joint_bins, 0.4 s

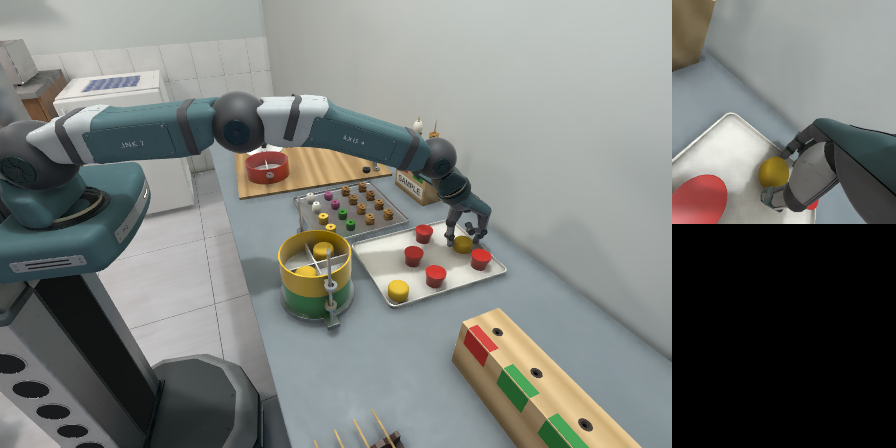R joints 4 78 33 36 -8, 845 -47 882, -5 -8 -100, 100 4 -6, 30, tips 15 16 124, 15 78 126, 6 44 74. Torso joints 665. Base. Camera 465 -615 1382, 12 80 -58, 99 -17 -2

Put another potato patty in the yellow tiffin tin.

128 128 128 128 128 48 128 135 128 128 120 128 128 128 128 128 128 128 128
